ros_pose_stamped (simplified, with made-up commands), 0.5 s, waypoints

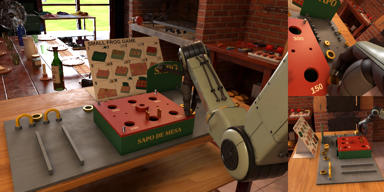R 677 -99 115, 1 0 -100, 78 -63 1, 19, tips 19 35 148, 31 74 150, 8 74 149, -13 52 68. Base. Camera -85 308 522, 88 -27 -39, -28 -96 3
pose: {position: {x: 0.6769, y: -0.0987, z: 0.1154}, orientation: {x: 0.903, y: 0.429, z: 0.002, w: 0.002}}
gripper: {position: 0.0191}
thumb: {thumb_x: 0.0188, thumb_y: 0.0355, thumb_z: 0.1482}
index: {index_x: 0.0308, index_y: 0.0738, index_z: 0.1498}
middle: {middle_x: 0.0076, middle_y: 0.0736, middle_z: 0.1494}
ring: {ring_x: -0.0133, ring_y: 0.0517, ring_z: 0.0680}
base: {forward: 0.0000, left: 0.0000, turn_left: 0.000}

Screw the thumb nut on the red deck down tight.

pose: {position: {x: 0.6770, y: -0.0986, z: 0.1159}, orientation: {x: 0.998, y: 0.062, z: -0.001, w: 0.002}}
gripper: {position: 0.0049}
thumb: {thumb_x: 0.0201, thumb_y: 0.0454, thumb_z: 0.1450}
index: {index_x: 0.0296, index_y: 0.0677, index_z: 0.1485}
middle: {middle_x: 0.0081, middle_y: 0.0685, middle_z: 0.1475}
ring: {ring_x: -0.0133, ring_y: 0.0518, ring_z: 0.0680}
